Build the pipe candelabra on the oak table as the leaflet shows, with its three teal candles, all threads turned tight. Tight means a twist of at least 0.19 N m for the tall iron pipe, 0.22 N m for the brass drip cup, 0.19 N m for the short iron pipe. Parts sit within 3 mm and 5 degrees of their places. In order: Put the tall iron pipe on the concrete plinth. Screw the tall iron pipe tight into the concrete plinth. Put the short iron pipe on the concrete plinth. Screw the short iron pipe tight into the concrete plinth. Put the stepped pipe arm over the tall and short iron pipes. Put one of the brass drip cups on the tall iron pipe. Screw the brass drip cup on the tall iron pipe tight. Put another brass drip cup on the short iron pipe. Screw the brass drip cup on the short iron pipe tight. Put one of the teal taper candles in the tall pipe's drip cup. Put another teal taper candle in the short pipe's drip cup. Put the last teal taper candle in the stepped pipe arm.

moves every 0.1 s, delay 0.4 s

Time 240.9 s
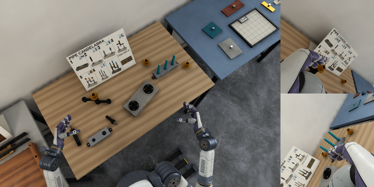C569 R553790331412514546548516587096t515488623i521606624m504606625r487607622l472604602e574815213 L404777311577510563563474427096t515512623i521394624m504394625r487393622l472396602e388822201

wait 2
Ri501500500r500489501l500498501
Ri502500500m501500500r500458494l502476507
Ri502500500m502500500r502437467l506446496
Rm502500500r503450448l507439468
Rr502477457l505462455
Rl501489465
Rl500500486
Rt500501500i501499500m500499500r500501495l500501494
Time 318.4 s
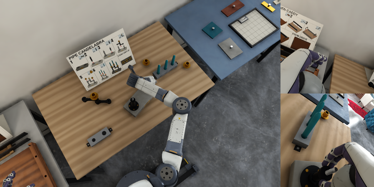C569 R507826389499600500592500539028t512525624i524568625m506569625r490542556l478541551e550764328 L353769242538553576589500455096t515512623i521394624m504394625r487393622l472396602e379808144

R501501499499441500500i500501500r500498506l501498505e539491477
R501500499500447500500
R501499500501456501500t501499501m501501501l500499503
R501501500500460501500i500501501r500500502l500500502
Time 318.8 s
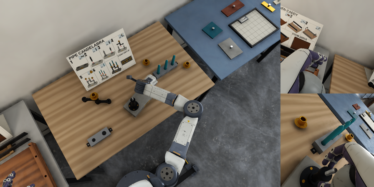C569 R507826389500600500537500593034t513522624i524571625m506571625r490542556l478541551e569761320 L354769242538553576589500455096t515512623i521394624m504394625r487393622l472396602e379808144

R501501500499463501500r500500502
R501500501500465500500l500500502
R501500501500467500500r500500502
R500500500500467501500t500509500i500493500m500492500r500500503l500500502
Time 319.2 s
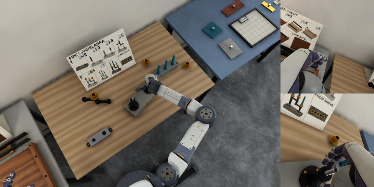C569 R508826389500600500465500594036t514521624i524572625m506572625r490540562l478539556e578758313 L353769242538553576589500455096t515512623i521394624m504394625r487393622l472396602e379808144

R500500500500465501500t500512500m500489500
R500499501500463500500t500506500i500493500m500494500
R499500500500465500500t500506499i499496499m500497499e481516511
R499501500500476501500t501518494i498490497m499491496r500500498l501500499
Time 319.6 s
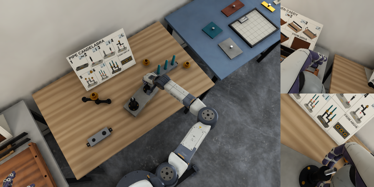C569 R508826389501600500424501564037t515521625i524572626m507572626r490540564l478539558e578759314 L353769242538553576589500455096t515512623i521394624m504394625r487393622l472396602e379808144

Rt502531489i498486495m499487494r500500497l501500497
R500500499500498500500t503535486i498484495m499485493
Rt502532488i498485495m500486494r500500497l501500497
R499499500500502500500t502524492i498488497m500489496r500500497
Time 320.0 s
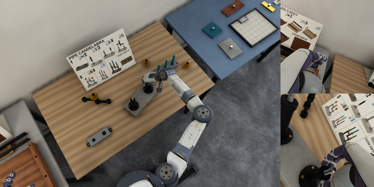C569 R508826389500600500402500519027t515524625i524567626m507566626r490540566l478539559e571764318 L353769242538553576589500455096t515512623i521394624m504394625r487393622l472396602e379808144

R500499500500515499500t503527490i498487496m500488495l500500498
R500500500500530499500t503531488i497485495m499487494r499500497l500500498
R500500500500537500500t503530489i497486495l500500498
R500499500501537501500t503525492i498489497m500490496r500500497l500501498
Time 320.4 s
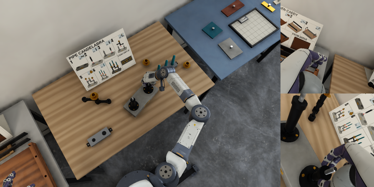C569 R508826389500600500401500516024t515526625i524566626m506566625r491540563l479539556e571764318 L354769242538553576589500455096t515512623i521394624m504394625r487393622l472396602e379808144

R500499500501536500500t503527490i498487496m500488495r500501497l500501498
R499500500500535500500t504531488i498485495m500486494
R499500500500536500500t504533487i498483495m500485494l500501499
R500499500500536500500r500501499l500501499
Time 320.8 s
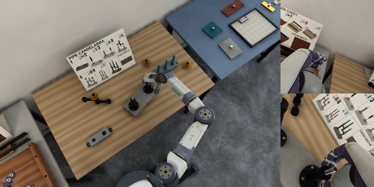C569 R508826389500600500417500556024t514526624i524566625m505566625r490540559l479540553e578761313 L354769242538553576589500455096t515512623i521394624m504394625r487393622l472396602e379808144

R499499501500541500500
R499500501500547500500t506533487m499484493r500502499
R499499501500550500500
R500499501499551500500
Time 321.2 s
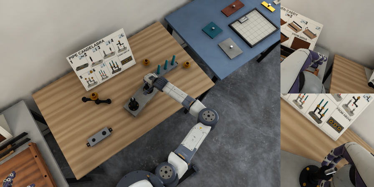C569 R508826389500600500456500590024t513527624i525566625m506566625r490541557l478541551e579761313 L354769242538553576589500455096t515512623i521394624m504394625r487393622l472396602e379808144

R500499501499552499500
R500499501499552499500
R500499500499551499500t511532488i496487495m499485494e456507519
R501499500499551499500t515531489
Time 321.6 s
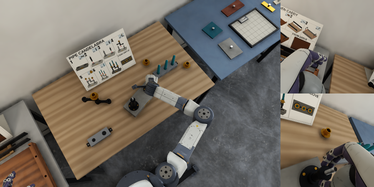C569 R508826389499600500522500598024t512527624i525565626m506566625r490543556l478541551e570765319 L354769242538553576589500455096t515512623i521394624m504394625r487393622l472396602e379808144

R501499499499537499500t518529490i496489496
R501499498499517499500
Rt520530489
R501499500500498500500
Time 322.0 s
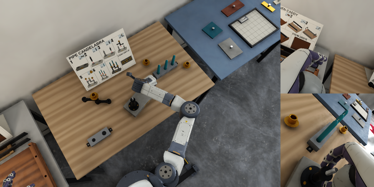C569 R507826389499600501582500558023t505528623i525563625m506567626r490543556l478541551e552769326 L353769242538553576589500455096t515512623i521394624m504394625r487393622l472396602e379808144

R500499500t520530489i497486496
hold
Rt518530489i497484495m500488495
R499500503500500501500
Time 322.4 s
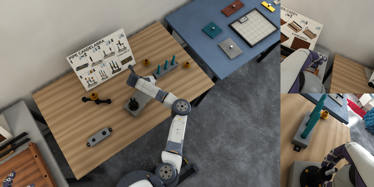C569 R508826389500600500593500537023t507527624i524565625m506565625r490543556l478541551e549769327 L354769242538553576589500455096t515512623i521394624m504394625r487393622l472396602e379808144

R500501501500500500500
Rt519530489
hold
hold
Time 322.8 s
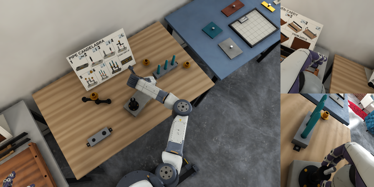C569 R508826388500600500592500540023t509527624i524566626m506565625r490543556l478541551e550769327 L354769242538553576589500455096t515512623i521394624m504394625r487393622l472396602e379808144

R499500503500501501500t512519495i498490497m500493497
R498500503t502503500i500498500m500499500
R498500503t500498500i500502500m500502500
R498500503t501497500i500504500m500504500
Rt502493500i500508500m500508500r500499501l500499501
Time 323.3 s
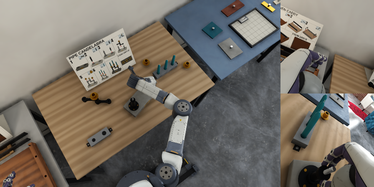C569 R508826388500600500592499540023t510527624i524566626m506564625r490543556l478541551e550769327 L354769242538553576589500455096t515512623i521394624m504394625r487393622l472396602e379808144

Rt504490500i500509500m500512500r500499502l501498503
Rt504493500m500509500r500498506l501498505
Rt503498500m500504500r500499504
R500499500t502499500i500502500m500501500r500497504
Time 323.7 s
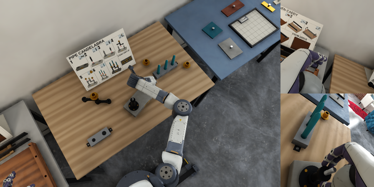C569 R508826389500600501592500539030t510523624i524569626m506568625r490543556l478541551e549769327 L353769242538553576589500455096t515512623i521394624m504394625r487393622l472396602e379808144

R500488500t501497500i500503500m500503500r500498503l500500502
R500472500t501497500r500499503
R499456498503499501500l500500502
R495445496507497503500l500500502
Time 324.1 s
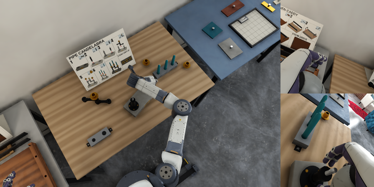C569 R508826389500600501592500539046t514516624i524577626m506578625r490541561l479539556e549769327 L354769242538553576589500455096t515512623i521394624m504394625r487393622l472396602e379808144

R481450489512495506500r500501501
R464464481515493507500r500501501e503491500
R451481475516492508500l500500501e495497502
R445494473516492509500r500500501e489505503
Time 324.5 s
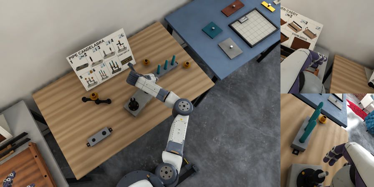C569 R507812389498600504591500540052t515513624i524580626m506581625r491539564l479539558e552764327 L353769242538553576589500455096t515512623i521394624m504394625r487393622l472396602e379808144

R443502471515492510500e481508505
R442503471515492510500
R443503472515492511500
R443504471515492512500
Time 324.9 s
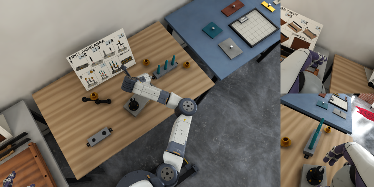C569 R491798381486596525587500550052t515513624i524580626m506581625r491540565l478539559e551763328 L353769242538553576589500455096t515512623i521394624m504394625r487393622l472396602e379808144

R444508472515492512500e468516502
R444512472514492512500e465516501
R446516474514492512500e465518499
R449519478513492512500e467521496
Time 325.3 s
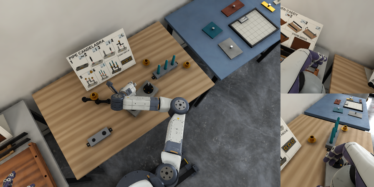C569 R465799369468584543580500559052t515513624i524580626m506581625r491540566l478539560e540768330 L353769242538553576589500455096t515512623i521394624m504394625r487393622l472396602e379808144

R459519488510494509500e474525493
R470518498506496506500e482529490
R484512503503498504500e492521492
hold
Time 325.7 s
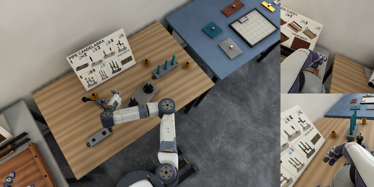C569 R438805357447564555572500569052t515513624i524580626m506581625r491540566l478539560e525776329 L353769242538553576589500455096t515512623i521394624m504394625r487393622l472396602e379808144

R501500501
R501500500
hold
R495505505e498506498
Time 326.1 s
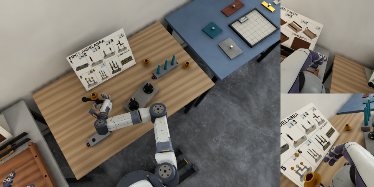C569 R429810357441557557570500572052t515513624i524580626m506581625r491540566l478539560e520784326 L353769242538553576589500455096t515512623i521394624m504394625r487393622l472396602e379808144

R489510510e492514494
R486514513e489517492
R486514514e489518491
R487513513e489518490
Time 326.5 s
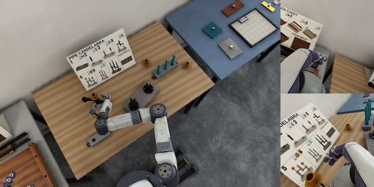C569 R429810357441557557569500572052t515513624i524580626m506581625r491540566l478539560e519785326 L353769242538553576589500455096t515512623i521394624m504394625r487393622l472396602e379808144

R488512512t500504500i500496500m500496500e489516490
R489511511t500512500i500487500m500488500e490511492
R490510510t500512500i500487500m500488500e491505496
R493507506t500511500i500486500m500488500
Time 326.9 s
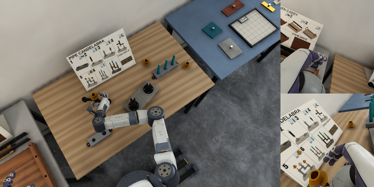C569 R423815363441557557570500572052t515513624i524580626m506581625r491540566l478539560e515793322 L353769242538553576589500455096t515512623i521394624m504394625r487393622l472396602e379808144

R497502502t500510500i500493500m500492500
Rt500501500i500498499
Rt501509497i499493497m500496498l501500499
Rt502518494i498488496m500492496r500500497l501500497
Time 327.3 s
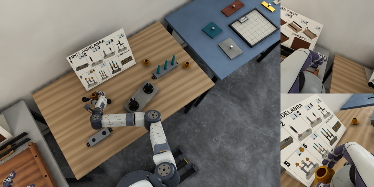C569 R419820368441557557570500572030t515524625i524568626m506569626r491540566l478539560e511796320 L353769242538553576589500455096t515512623i521394624m504394625r487393622l472396602e379808144

Rt502523493i498487497m500491496
Rr500500497l501500497
Rr500500497l500500498
R500499500500499500500i498487496l500500498
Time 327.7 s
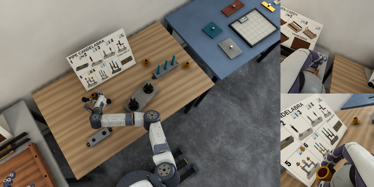C569 R418820368441557557569500572026t515525625i524565626m506566626r491540566l479539559e511796320 L354769242538553576589500455096t515512623i521394624m504394625r487393622l472396602e379808144

R502489500500498500500r499500497l500500498
R506475501500495500500
R521464504500487500500t505524493i497487496m499489496r500500497l500501498
R540462505500479500500t506527491i497486495m499488495r500501498l500501498e570476514
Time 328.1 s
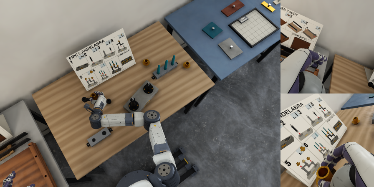C569 R418820368441557557569500572024t515526624i524564626m507565625r491540562l479539556e511796320 L354769242538553576589500455096t515512623i521394624m504394625r487393622l472396602e379808144

R554462506501473501500t507530489i497485494m499487494r500501498e591467508
R559464507500470501500l500501498e598460497
R560467506500469500500r500501499e594454486
R559467505500469500500m500488495l500501499
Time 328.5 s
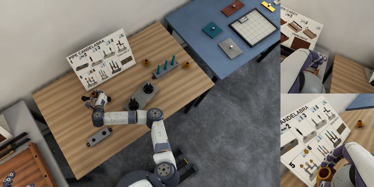C569 R424811368434558548559500581023t513526624i524563626m506565625r490540559l479540553e527790324 L353769242539552576589500455096t515512623i521394624m504394625r487393622l472396602e379808144

R554469505500474501500
R547472505500480501500i498484495r499501499
R544476505500484501500
R549474505500491501500
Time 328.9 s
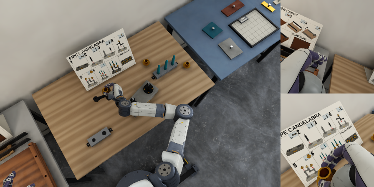C569 R448797370420558516520500598023t514526624i523563626m506565624r490541557l478541551e566772320 L354769242538553576589500455096t515512623i521394624m504394625r487393622l472396602e379808144

R556471505501497501500r500502499
R559472503
R558476502
R543490502
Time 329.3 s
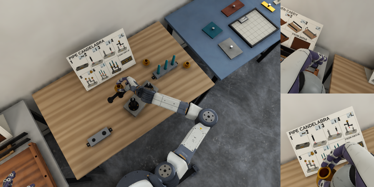C569 R468787371419558493492501600023t514526624i524564626m506565625r490542556l478541551e584759309 L353769242538553576589500455096t515512623i521394624m504394625r487393622l472396602e379808144

R525506502
R510511501
R502504500
hold
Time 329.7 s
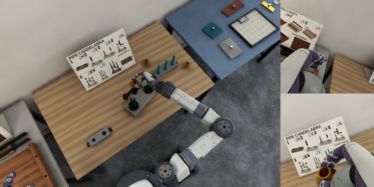C569 R492776373419558493491499600023t514526624i524564626m506565625r490543556l478542551e595751295 L354769242538553576589500455096t515512623i521394624m504394625r487393622l472396602e379808144

hold
hold
hold
hold
